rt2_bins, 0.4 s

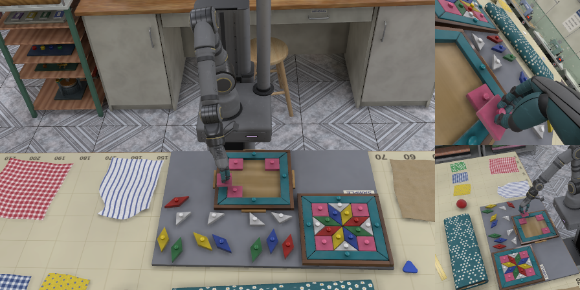R 447 26 81, 0 -1 -100, 97 23 0, 8, tips 13 28 105, 20 48 106, 5 50 105. Base. Camera 1477 152 1270, -70 -9 -71, -6 100 -7

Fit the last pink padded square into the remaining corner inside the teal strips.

0 134 182 126 128 127 125 255 128 128 128 128 128 128 128 128 128 128 128 128
